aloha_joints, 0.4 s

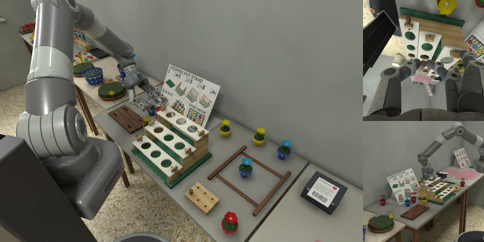R joints -30 53 -20 86 -27 80 17, 575 62 245, -30 -43 -85, 90 -42 -11, 10, tips 0 -18 175, 30 95 176, 0 15 177, -30 95 176. Torso joints 927. Base. Camera -200 -419 856, 72 28 -63, 31 -95 -6
[-0.530, 0.932, -0.351, 1.495, -0.465, 1.390, 0.302, 0.07, 0.000, -0.018, 0.175, 0.030, 0.095, 0.176, 0.000, 0.015, 0.177, -0.030, 0.095, 0.176, 0.927, 0.000, 0.000, 0.000]

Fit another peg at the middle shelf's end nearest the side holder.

[-0.566, 1.265, -0.307, 1.063, -0.676, 1.708, 0.397, 0.00, 0.000, -0.006, 0.170, 0.030, 0.095, 0.176, 0.000, -0.004, 0.168, -0.030, 0.095, 0.177, 0.927, 0.000, 0.000, 0.000]
